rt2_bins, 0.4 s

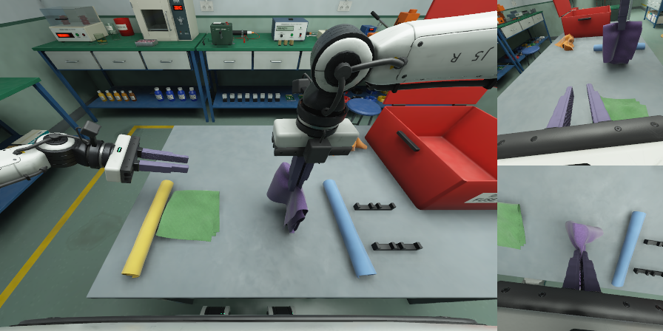R 377 -110 977, 0 0 -100, 1 -100 0, 4. L 478 190 939, 23 -88 -42, -97 -25 0, 28. Base. Head 0 48. Camera 149 0 1299, 67 0 -74, 0 -100 0

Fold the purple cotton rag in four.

0 132 129 130 128 128 121 245 127 124 128 126 126 130 198 128 128 128 128 128
